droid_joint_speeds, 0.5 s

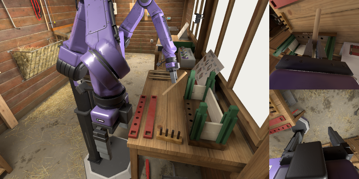R joints 158 -13 -48 115 48 -73 -38, 366 -460 328, 0 0 -100, 0 -100 0, 94. L joints 153 13 2 127 61 -18 -69, 469 177 188, 32 -40 -86, 29 91 -31, 17. Torso joints 835. Base. Camera 505 -679 638, -30 80 -53, 94 34 -2

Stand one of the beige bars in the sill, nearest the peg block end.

[0.00, 0.01, -0.01, 0.00, 0.00, 0.00, -0.01, 0.00, -1.02, 0.50, 1.37, -0.33, -1.29, 1.71, -0.45, 1.00, 0.000, 0.000, 0.000, 0.000]
